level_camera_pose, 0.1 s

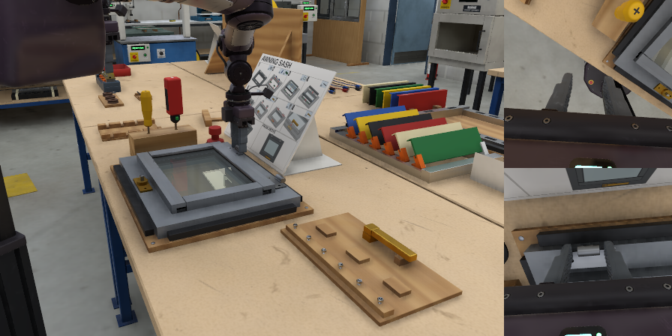R -37 399 1161, 0 100 0, 43 0 -90, 41. L -403 185 1190, 0 100 0, 81 0 -58, 40. Base. Camera 452, 0 37 93, 100 0 0
R491600540500600500543500410041 L399546547500600500581500442040 B500500500

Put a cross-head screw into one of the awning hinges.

R491599540
